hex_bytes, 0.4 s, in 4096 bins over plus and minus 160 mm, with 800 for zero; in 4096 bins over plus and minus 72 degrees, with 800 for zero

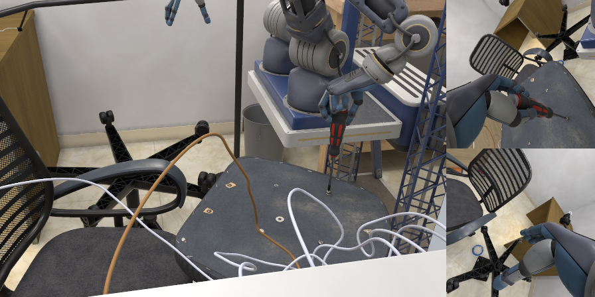R -89 337 1220, 0 100 0, -98 0 -18, 81, tips 13 -10 103, 18 89 104, 3 90 105, -11 90 102. L 241 436 856, -4 100 0, 98 4 -17, 21, tips 14 -20 104, 21 -52 105, 7 -55 105, -8 -36 47. Camera 1289, 0 51 86, 100 -1 0

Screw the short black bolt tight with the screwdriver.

8027FF8008008008000008008008008008008008008008008008008007E87ED80D8047C63C6EF0800800800800800800800800800800800800
